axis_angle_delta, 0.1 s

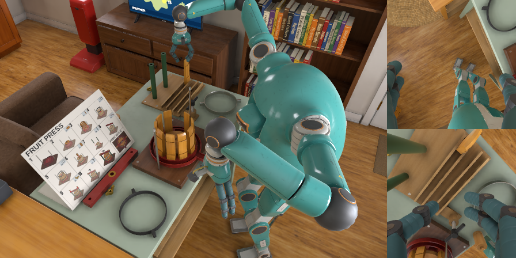R 347 -529 222, -2 4 -100, -99 -11 2, 34, tips 0 -26 145, 12 25 147, -12 25 146. L 359 358 367, 1 -1 -100, 34 -94 1, 126, tips 0 75 145, 12 -74 147, -12 -74 147. Base. Camera 490 851 1129, -10 -69 -71, -99 14 0

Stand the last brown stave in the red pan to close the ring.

right position: -1.4 -3.8 -0.9; rotation: -0.04 0.04 -1.00 18.5; thumb: 0.0 0.0 0.0; index: 0.0 0.0 0.0; middle: 0.0 0.0 0.0
left position: 0.0 0.0 0.0
